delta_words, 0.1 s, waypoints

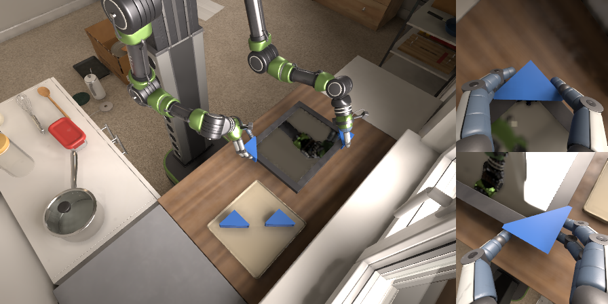R 91 925 609, 57 81 -12, -20 0 -98, 74, tips 0 -42 146, 12 54 146, -12 44 147. L 488 925 652, 38 92 -2, -5 0 -100, 64, tips 0 39 145, 12 -34 146, -12 -50 147. Base. Camera 1869, 0 85 53, 100 0 0

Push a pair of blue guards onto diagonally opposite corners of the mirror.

R right 8 up 1 away 1 ccw 1 tipright 1 close 15t500502500i500472500m500497500 L left 10 down 2 near 2 ccw 1 tipleft 1 close 12t500501500i500496500m500509500 B500501500
